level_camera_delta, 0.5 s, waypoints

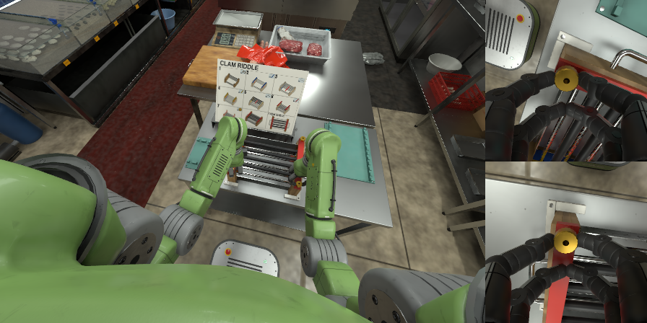R 231 671 301, 0 100 0, -100 0 7, 18, tips 18 -17 146, 18 17 146, -18 6 142, -18 -6 143. L -32 671 352, 0 100 0, -13 0 99, 19, tips 18 17 146, 18 -17 146, -18 -5 143, -18 6 143. Base. Head 13 60. Camera 793, 0 87 50, 100 0 0

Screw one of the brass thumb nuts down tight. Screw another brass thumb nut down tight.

R515500488500630500485t500514494i500480492m500493497r500507497 L491499482500628500485t501486494i499520492m500508496r500492497 B500500500 E499499
